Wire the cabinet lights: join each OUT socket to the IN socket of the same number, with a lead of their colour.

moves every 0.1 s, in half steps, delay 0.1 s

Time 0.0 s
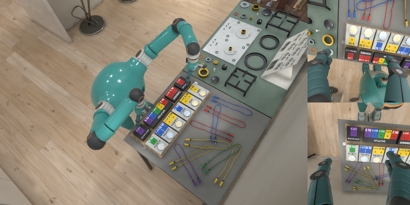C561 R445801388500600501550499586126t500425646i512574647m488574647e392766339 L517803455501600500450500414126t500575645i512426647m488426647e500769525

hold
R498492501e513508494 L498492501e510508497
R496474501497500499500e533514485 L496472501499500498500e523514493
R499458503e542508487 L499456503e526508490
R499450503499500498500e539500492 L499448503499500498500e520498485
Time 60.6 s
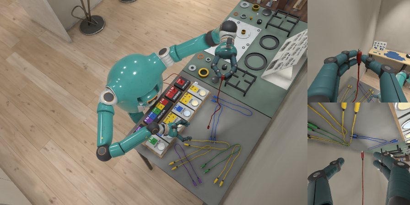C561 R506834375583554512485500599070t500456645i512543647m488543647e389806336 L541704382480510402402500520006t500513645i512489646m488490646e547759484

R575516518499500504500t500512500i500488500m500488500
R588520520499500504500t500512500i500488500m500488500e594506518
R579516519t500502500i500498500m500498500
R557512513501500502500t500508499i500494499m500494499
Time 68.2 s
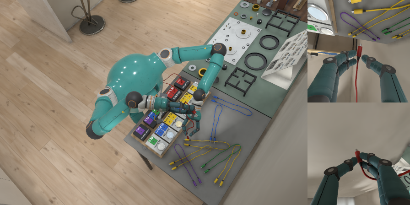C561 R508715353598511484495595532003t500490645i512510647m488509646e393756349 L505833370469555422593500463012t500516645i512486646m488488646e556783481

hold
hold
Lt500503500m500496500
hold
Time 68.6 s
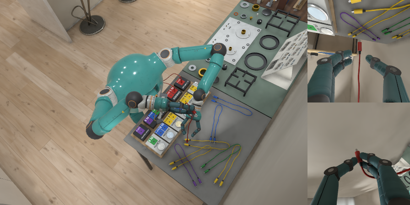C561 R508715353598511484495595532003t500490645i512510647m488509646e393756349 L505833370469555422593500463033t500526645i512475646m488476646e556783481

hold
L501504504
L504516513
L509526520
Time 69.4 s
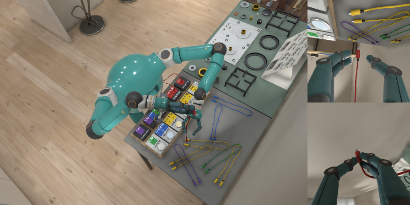C561 R508715353598511484495595532003t500490645i512510647m488509646e393756349 L507839375469555422593500463036t500527645i512474646m488474646e557787485

L500500500
hold
hold
hold
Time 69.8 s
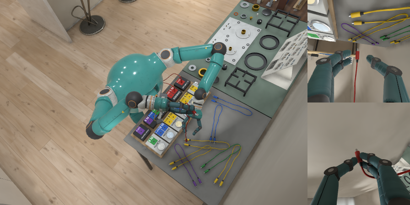C561 R508715353598511484495595532003t500490645i512510647m488509646e393756349 L507839375469555422593500463036t500527645i512474646m488474646e557787486

hold
hold
hold
hold
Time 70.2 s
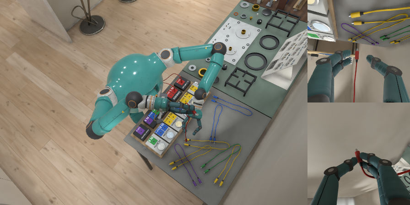C561 R508715353598511484495595532003t500490645i512510647m488509646e393756349 L507839375469555422593500463036t500527645i512474646m488474646e557787486

L487502479503500501500t500495500i500505500m500504500
L476506457505498503500
L475506447504498501500m500504500e493504437
L479504452m500502500
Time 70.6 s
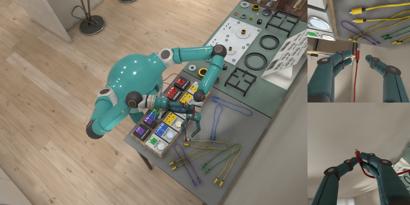C561 R508715353598511484495595532003t500490645i512510647m488509646e393756349 L505840371469556423593501463030t500524645i512477646m488476646e557788480

L486500471t500492498i500505499m500506499
Lt500497500i500502500m500502500
L502498499500500500500t500501500i500500501
L501500502i500498501m500499501
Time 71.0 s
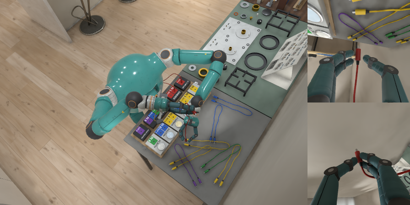C561 R508715353598511484495595532003t500490645i512510647m488509646e393756349 L502840364469557423593501464020t500518645i512481646m488481646e556789472

hold
hold
hold
L499500503501500502500t500497501i500505500m500505500
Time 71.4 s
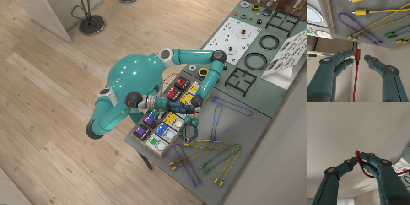C561 R508715353598511484495595532003t500490645i512510647m488509646e393756349 L502840364469557424593501464025t500521645i512480647m488480647e556789472

L499502503t500496501i500506500m500506500
L499502503t500496501i500506500m500506500
Lt500494500i500506500m500506500
L500500500500502500500t500494500i500506500m500506500
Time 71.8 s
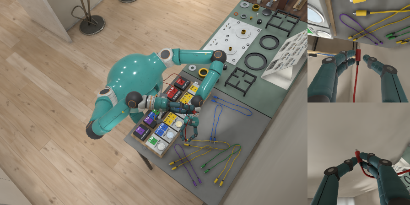C561 R508715353598511484495595532003t500490645i512510647m488509646e393756349 L501841365469557424593502464016t500518646i512485647m488485647e556789472

Lt500494500i500506500m500506500
Lt500499499i500506499m500503499
Lt500495498i500504498m500504498
Lt500488495i500507496m500508496
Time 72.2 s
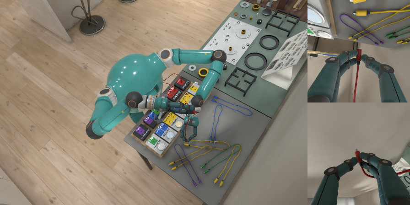C561 R508715353598511484495595532003t500490645i512510647m488509646e393756349 L501841364468557424593502463008t500515646i512490647m488489647e556789472

Lt500482492i500511495m500512495
Lt500481491i500512494m500513494
Li500513494m500514494
Lt500483492
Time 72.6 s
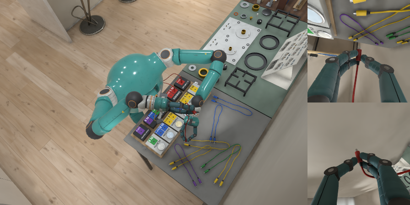C561 R508715353598511484495595532003t500490645i512510647m488509646e393756349 L501841365468557424593502463005t500512645i512491646m488490647e556789472

Li500511495
hold
B499500501
B491499509
B477498523
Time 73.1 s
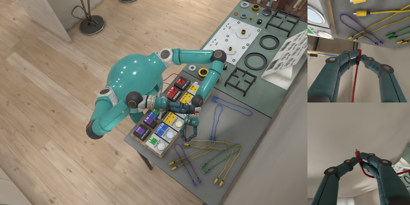C561 R508715353598511484495595532003t500490645i512510647m488509646e393756350 L501841365468557424593502463004t500512645i512492646m488490647e556789473

B462496538
B451495548
B446494553
B449494551
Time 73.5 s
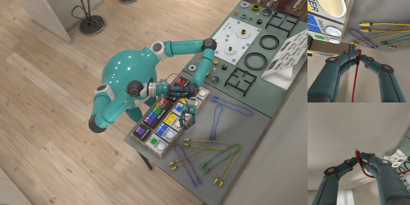C561 R508715377599511496491595531003t500490645i512510647m488509646e395756358 L500840388478557421597502475004t500512645i512492646m488490647e544788497

B457495543
B469496531
B485498515
hold
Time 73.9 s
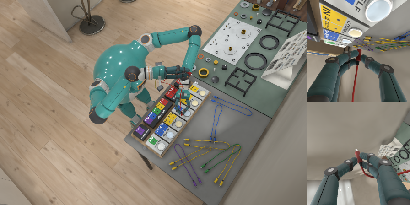C561 R505714401599511508488595530003t500490645i512510647m488509646e395756368 L496840410487556418599502486004t500512645i512492646m488490647e524789526

hold
hold
hold
hold
